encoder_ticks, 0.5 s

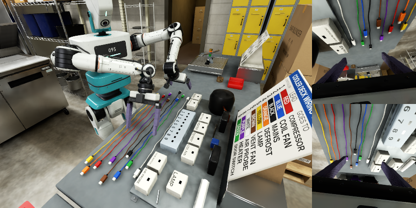R joints 104 13 -113 80 84 -90 -43, 559 -155 133, 22 -42 -88, 94 33 8, 128. L joints 109 26 -127 97 96 -105 -12, 420 317 130, -19 68 -71, -96 -27 0, 128. Torso joints 389. Base. Camera 971 -449 599, -60 58 -55, 71 71 -3
3234,2194,760,2963,3009,1019,1562,128,3289,2348,603,3150,3139,856,1908,128,389,0,0,2048

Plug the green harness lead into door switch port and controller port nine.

3268,2108,670,2878,3021,927,1538,128,3290,2348,603,3150,3140,856,1907,128,388,0,0,2048
